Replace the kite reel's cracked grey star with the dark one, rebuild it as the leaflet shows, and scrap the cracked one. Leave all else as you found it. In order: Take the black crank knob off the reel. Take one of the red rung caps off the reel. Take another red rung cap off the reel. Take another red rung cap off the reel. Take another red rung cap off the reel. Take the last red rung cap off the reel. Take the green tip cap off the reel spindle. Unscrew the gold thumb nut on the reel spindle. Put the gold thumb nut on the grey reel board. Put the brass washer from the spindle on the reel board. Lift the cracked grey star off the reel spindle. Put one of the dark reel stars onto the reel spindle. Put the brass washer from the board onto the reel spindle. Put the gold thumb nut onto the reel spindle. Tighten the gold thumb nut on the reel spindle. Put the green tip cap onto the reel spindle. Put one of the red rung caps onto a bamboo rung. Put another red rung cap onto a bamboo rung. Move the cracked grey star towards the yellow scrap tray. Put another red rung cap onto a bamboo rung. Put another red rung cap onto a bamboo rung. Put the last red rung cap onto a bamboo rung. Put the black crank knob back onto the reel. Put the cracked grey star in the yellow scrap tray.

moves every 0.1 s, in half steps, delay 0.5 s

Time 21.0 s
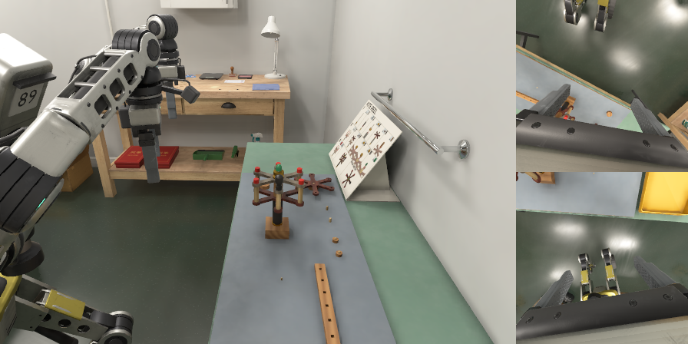C526 R451567400500600500525500403110e428546340 L442563481500600500475500597110e381542502

hold
R500496500 L500496500
R500486500e500486500 L500486500e500486500
R500474500e500472500 L500474500e498472501
R500462500e500462500 L500462500e500462500
R500454500e499458503 L500454500e503458496
R500450500e499456503 L500450500e502456495
R500452500e499456503 L500452500e500456496
R500456500e500458500 L500456500e502458499
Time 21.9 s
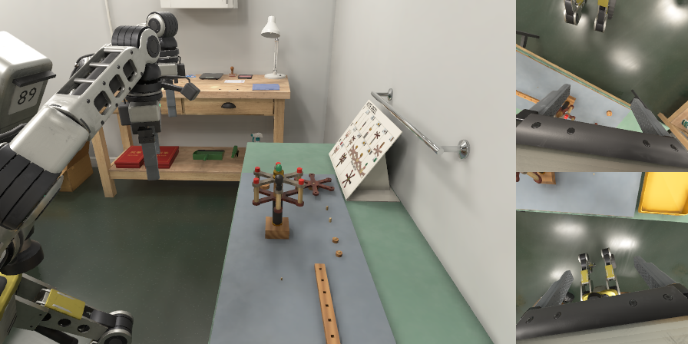C526 R451564400500600500525500403110e428543340 L442560481500600500475500597110e381538501

R500460500e500458500 L500458500e501458502
R500460500e500458500 L500460500e501460502
R500458500e500458500 L500460500e500460500
R500458500e500460500 L500460500e500460500
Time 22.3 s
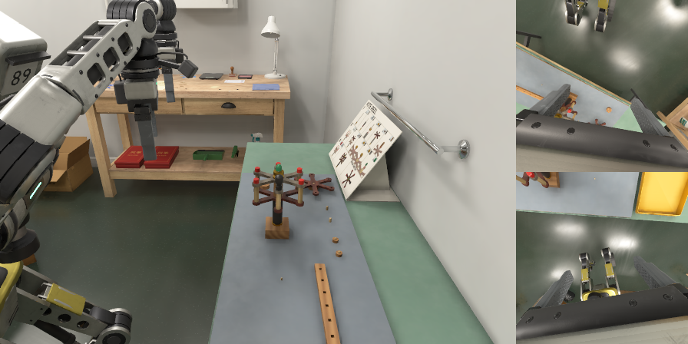C526 R451554400500600500525500403110e428533341 L442549481500600500475500597110e381529500

R500460500e500460500 L500460500e500460500
R500464500e502460499 L500462500e499460503
R500460500e500458500 L500460500e500458500
R500458500e500458500 L500458500e500458500
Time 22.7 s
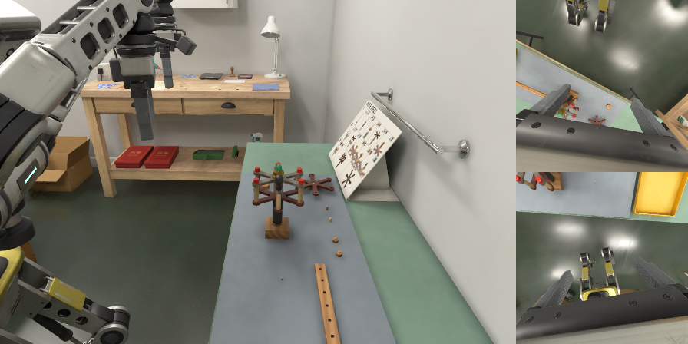C526 R451544400500600500525500403110e428524341 L442540481500600500475500597110e381520501

R500460500e500458500 L500458500e500458500
R500466500e503462496 L500466500e498460505
R500476500e504468494 L500478500e497468508
L500490500
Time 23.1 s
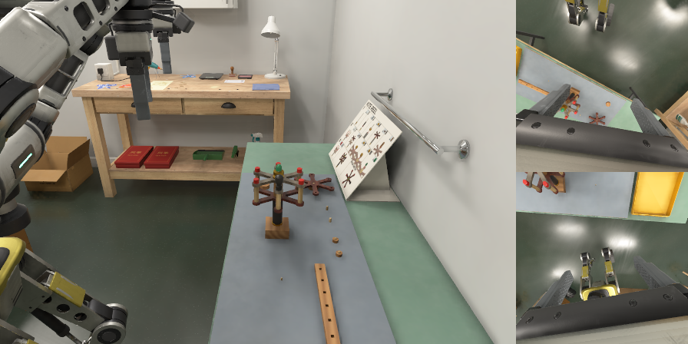C526 R451536400500600500525500403110e428515341 L442531481500600500475500597110e381511501

hold
hold
hold
hold
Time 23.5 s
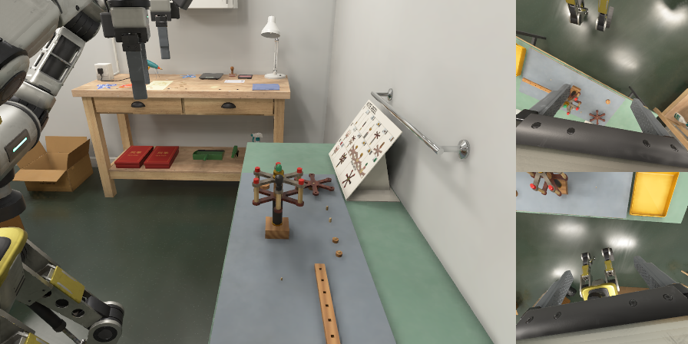C526 R451528400500600500525500403110e428507340 L441524481500600500475500597110e381503502

B500500501
B500500510
B500500526
L499500503 B500500542
R500500504 B500500549
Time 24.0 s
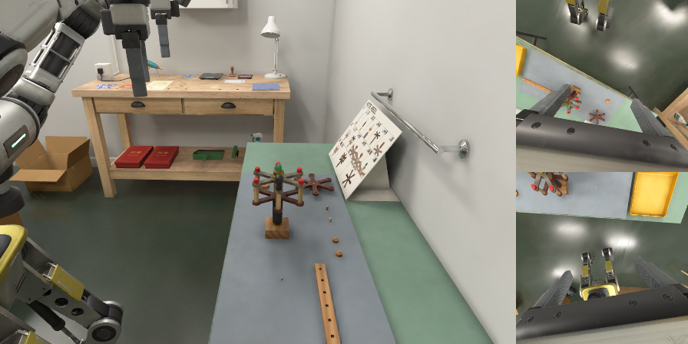C526 R451528400500600500525500403110e428507340 L441524481500600500475500597110e381503502

L499500503 B500500544
B500500529
B502500510
R502498495 B509500500
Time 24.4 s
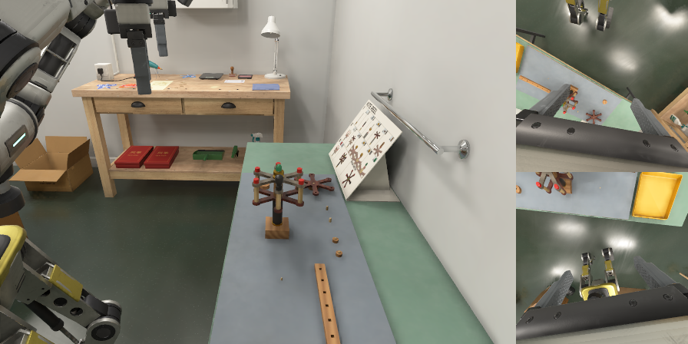C526 R451528407500600500532500405110e433507346 L436524487500600500468500595110e374503504

R503500496 L504500498 B521500498
B534500500
B545500500
B554500500
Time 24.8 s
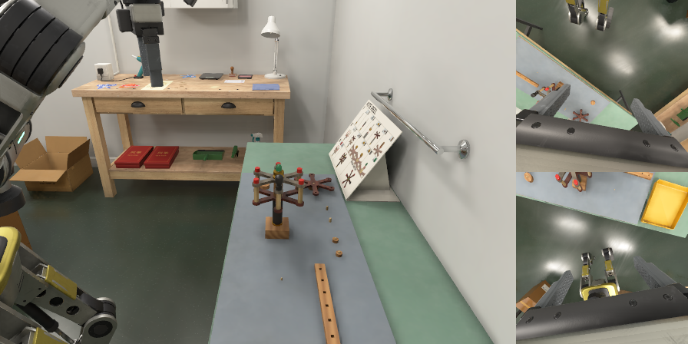C526 R451528417500600500540500408110e438507354 L428524495500600500459500591110e365503506

B560500500
B563500501
B564500501
B562500501
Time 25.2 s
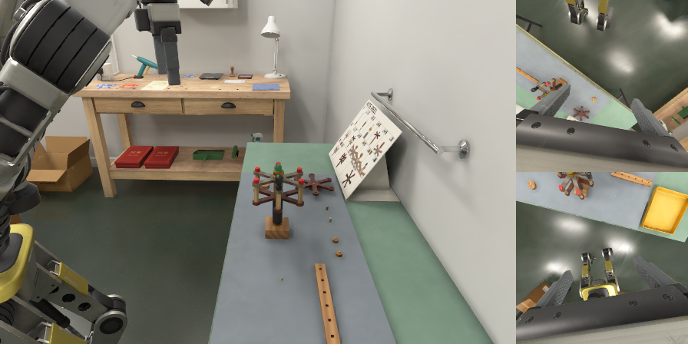C526 R461528420500600500540500408110e445507357 L438524499500600500460500592110e373503509

B558500500
B551500500
B542500500
B531500500
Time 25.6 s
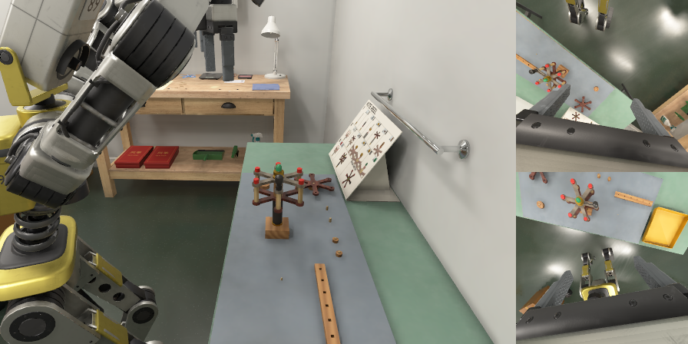C526 R488528432500600500540500408110e475507370 L466524511500600500460500591110e403503522

B519500500
B507500499
B500500491
B498500476
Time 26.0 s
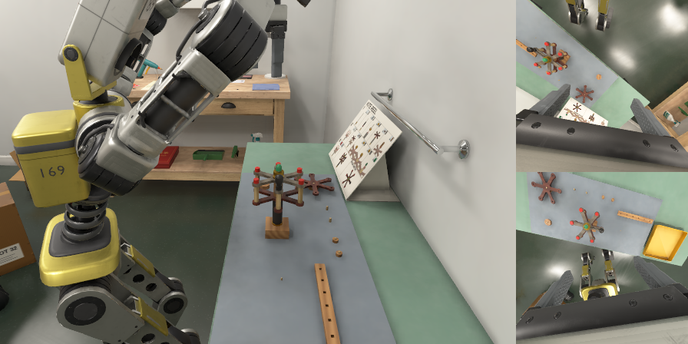C526 R509528442500600500540500408110e496507379 L487524521500600500460500591110e423503531

L501500497 B500500460
R503500496 B501500447
B501500438
B500500432
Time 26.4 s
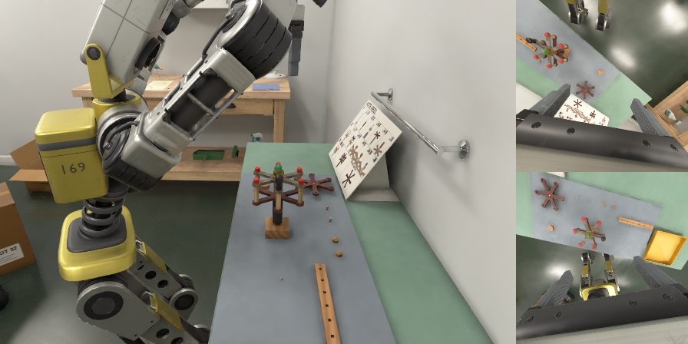C526 R513528443500600500539500408110e500507380 L491524522500600500460500592110e429503532

L499498498 B500500430
B500500431
B500500437
B500500447
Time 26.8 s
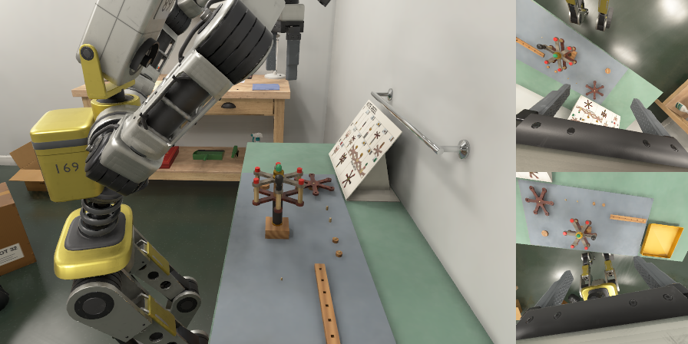C526 R514528427500600500525500403110e491507368 L504524509500600500474500597110e443503529

B500500459
B500500473
R501500502 L499500503
R502500504
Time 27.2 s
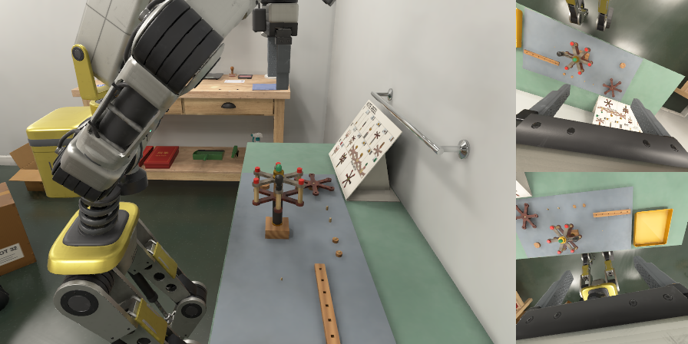C526 R510528407500600500505500400110e475507353 L517524488500600500495500600110e462503520

hold
hold
R499500498 L500500500
hold
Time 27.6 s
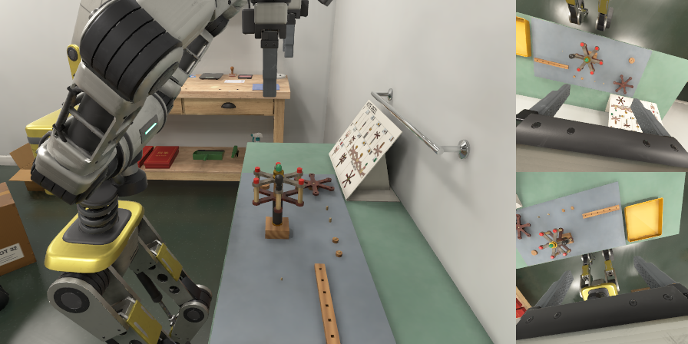C526 R507528398500600500496500400110e468507348 L521524479500600500504500600110e469503516

hold
hold
hold
R500514500504504503500e495500494 L500508496500506500500
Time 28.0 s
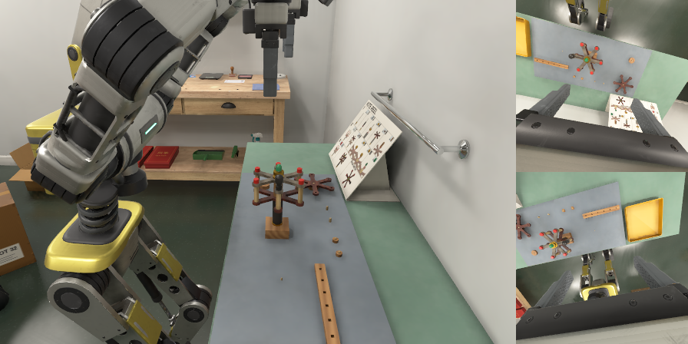C526 R507528399500600500496500400110e468507348 L521524480500600500503500600110e469503516

R499528503508508507500e491502487 L498518492500514500500
R497546504512514512500e498514474 L497528486500522500500
R497562504517518516460e506528466 L498536483500530500460
R498572505520522517460e509538460 L497542479500534500460
R498574505520522519471e509542460 L497546479500534500460
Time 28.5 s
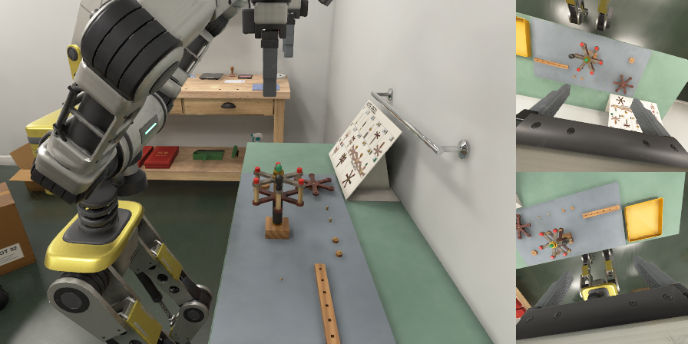C526 R507528399500600500496500400110e468507348 L521524480500600500504500600110e469503517

R496574506520522519500e507542461 L497544479500536500469
R498574505520522519500e505546460 L497544479500536500500
R498574505520522519500e504548462 L497544479500536500500
R500574504520522519500e500548464 L497546479500536500500
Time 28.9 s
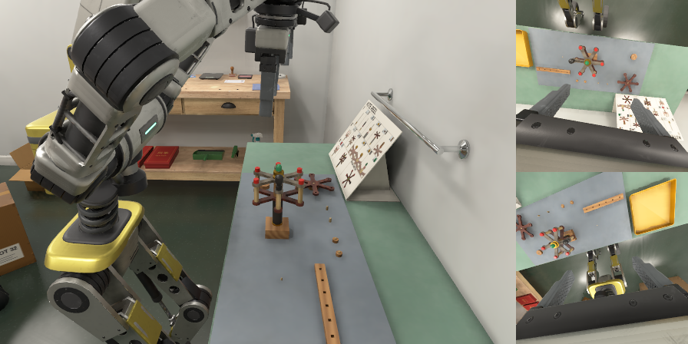C526 R507540400491599511484510402074e468512341 L520531477500600500522500597086e470505519

R501574506520524519500e498548465 L496544478498536501500
R499572507520524519500e498548468 L498544479498536501500
R500572504520522519500e493548468 L498544479500536500500
R500572504520522519500 L497546479500534500500
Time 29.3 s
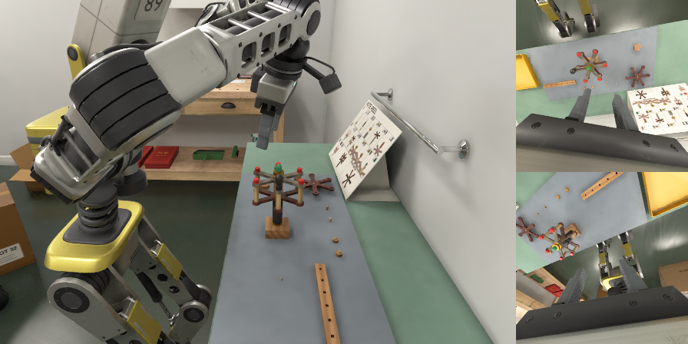C526 R506556401480594528466521408060e470522332 L520540472500600500547500588040e472509522

R501568506520522519500 L496546478500534500500
R504564507520522517500 L497544479500536500500
R504558507520522517500 L497544479500536500500
R504554509520522519500 L497544479500536500500
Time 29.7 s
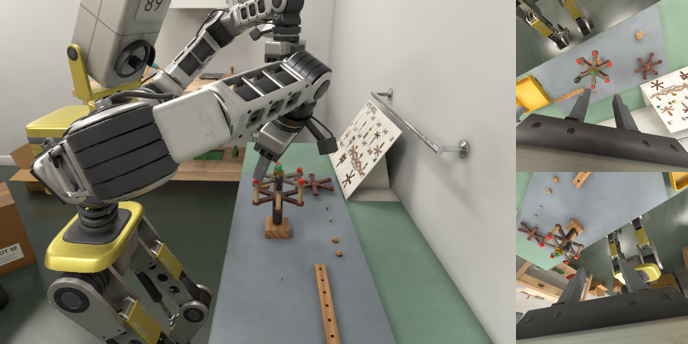C526 R506572402474585546447527419060e469532326 L519550467500600500570500572040e476512522

R508554512520524519500 L497546479500536500500e514514493
R511556513520524519500 L497544479500536500500
R511556513520522517500e500536496 L497544479500536500500
R512552514520522517500 L497544479500534500500
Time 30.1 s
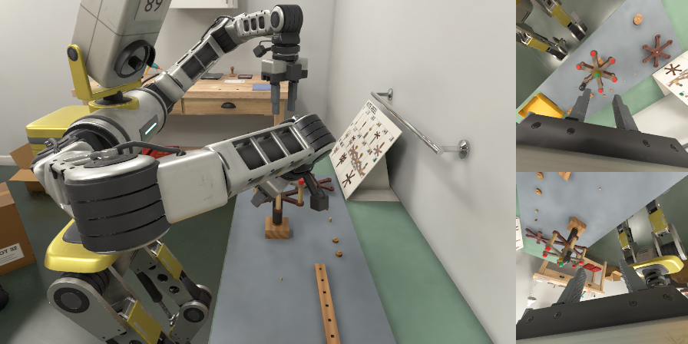C526 R506587404472573562431530434060e468543321 L518560463500600500586500551040e480517522

R512546516520522519500 L497544479500534500500
R512542516520522519500 L497540481500532500500
R512540516520524517500 L497530486500524500500
R512538516520524517500 L498518492500516500500
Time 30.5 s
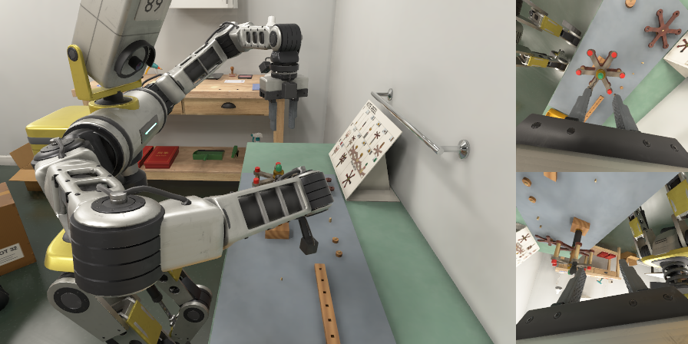C526 R508599406474558577417528452060e468552319 L518570458500600500597500526040e483520521

R513532518520522519500 L499508494
R511530522520522519500 L501504497
R511534528520522517500
R511540537517520516500
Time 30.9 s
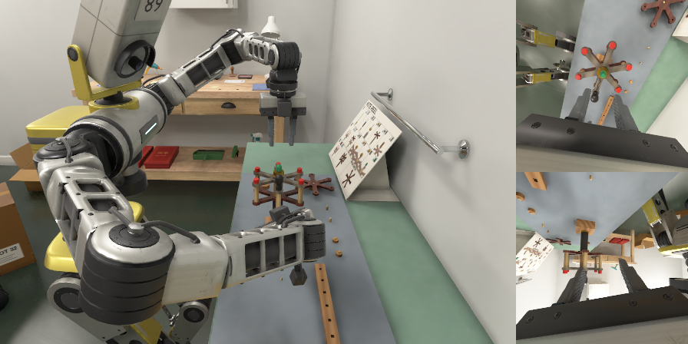C526 R511609410481542589407521470060e468562319 L517579454500600500600500501040e486524519

R511544555515516513500
R510546566512514510500
R507536559509510509500e519542535
R504520540505508506500
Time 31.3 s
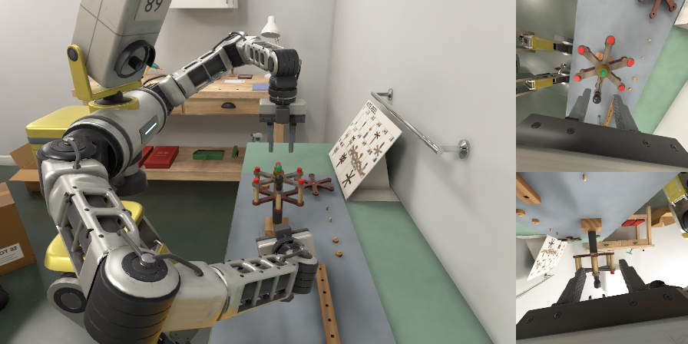C526 R513616414492526596401511489060e468572320 L517581453500600500600500497040e487525518

R502508521
hold
hold
hold
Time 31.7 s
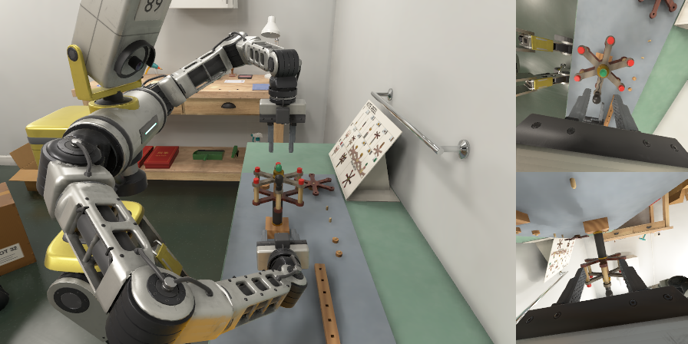C526 R516625426501516599400502501060e471583327 L517581453500600500600500497040e487525519

R500502513
R500506531
R501510553
R502512568
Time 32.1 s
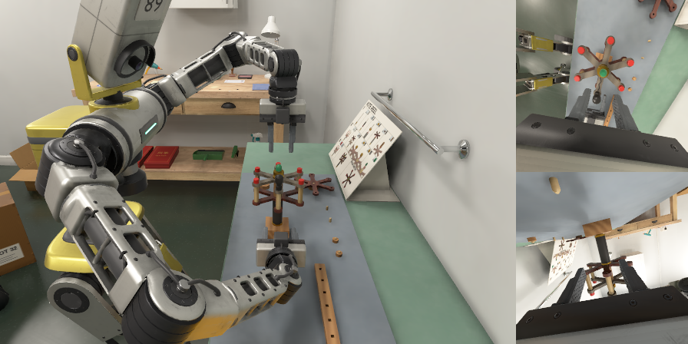C526 R516627430504514599400500504060e472585328 L517581453500600500600500497040e487525519

R499512576
R500512573 L499502498
R501510566e524516548 L497510490
R501508557e519514544 L497522479
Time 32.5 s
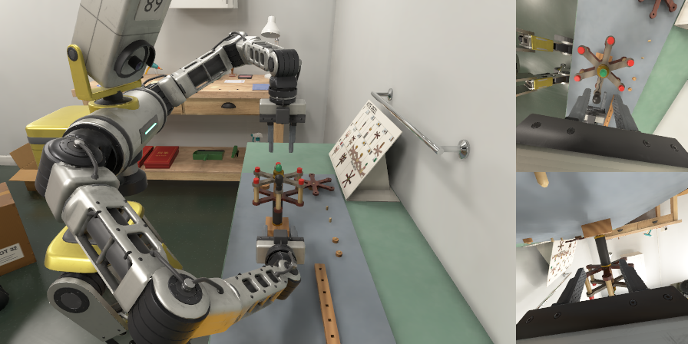C526 R516628436503515599400500504060e474587332 L517581453500600500600500497040e487525519

R501508548e514514538 L496536464
R502506541e511512532 L494546456
R500504531e508508525 L494546461
R501504520500500500460e503504516 L496544473
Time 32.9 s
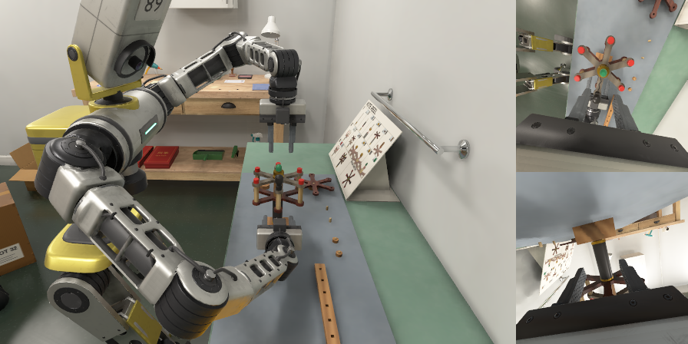C526 R516631452503514599400500503060e480592343 L517581452500600500600500497040e487525518

R500502509500500500460e502502508 L497544486
R501500502500500500460e501502502 L500542496
R500500500500500500471 L500532500
L501522502
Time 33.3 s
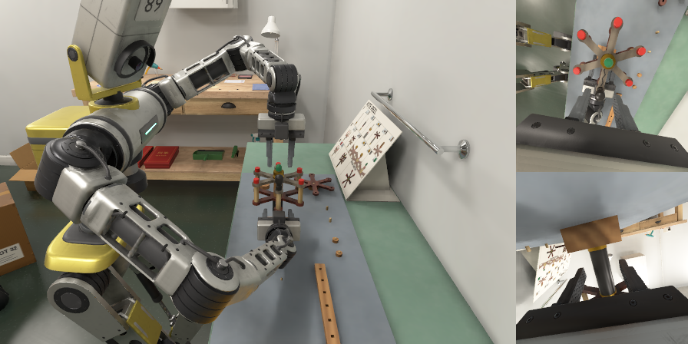C526 R517632461503514599400500503060e482594350 L516590444500600501600500497040e491528511

L500510500
hold
L500500500
L500500500500500500460
